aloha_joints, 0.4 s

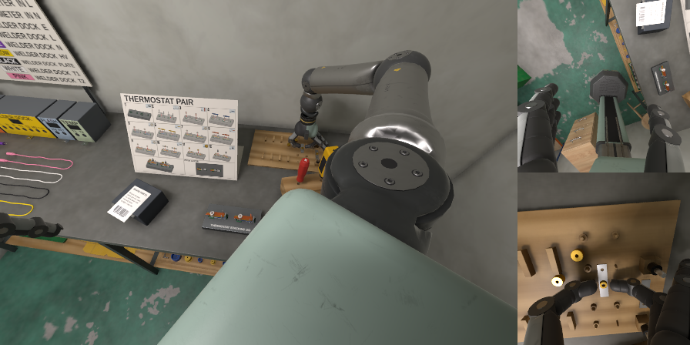R joints 82 86 -111 72 -63 6 -132, 348 -697 13, -3 -2 -100, -86 -51 4, 16, tips 0 -18 129, 23 103 129, 0 16 130, -23 103 129. L joints 147 28 -111 121 -71 46 -89, 398 102 402, 0 0 -100, 0 -100 0, 126, tips 0 76 145, 23 -74 147, 0 -74 147, -23 -74 147. Torso joints 775. Base. Head -52 52. Camera 100 -62 675, 38 -48 -79, -79 -62 0
[2.557, 0.487, -1.935, 2.104, -1.233, 0.804, -1.546, 1.00, 0.000, 0.076, 0.145, 0.023, -0.074, 0.147, 0.000, -0.074, 0.147, -0.023, -0.074, 0.147, 1.427, 1.493, -1.935, 1.252, -1.101, 0.112, -2.309, 0.13, 0.000, -0.018, 0.129, 0.023, 0.103, 0.129, 0.000, 0.016, 0.130, -0.023, 0.103, 0.129, 0.775, 0.000, 0.000, 0.000, -0.907, 0.909]

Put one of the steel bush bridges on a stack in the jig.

[2.557, 0.487, -1.935, 2.104, -1.233, 0.804, -1.546, 1.00, 0.000, 0.076, 0.145, 0.023, -0.074, 0.147, 0.000, -0.074, 0.147, -0.023, -0.074, 0.147, 1.416, 1.489, -1.939, 1.249, -1.086, 0.116, -2.304, 0.12, 0.000, -0.018, 0.129, 0.023, 0.102, 0.129, 0.000, 0.016, 0.130, -0.023, 0.103, 0.129, 0.775, 0.000, 0.000, 0.000, -0.907, 0.909]
